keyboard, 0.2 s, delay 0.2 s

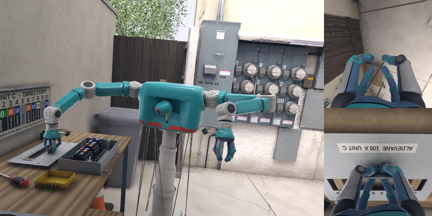R -583 488 1134, -2 100 0, -74 -2 -67, 5, tips 0 -10 122, 11 0 122, 0 8 122, -8 0 122. L 292 336 844, -5 90 -43, -65 30 70, 27, tips 0 21 123, 21 0 123, 0 -20 123, -21 0 123. Base. Camera 521, 1 17 99, 100 -9 0

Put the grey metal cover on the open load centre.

R> d5 r21 s1 x5
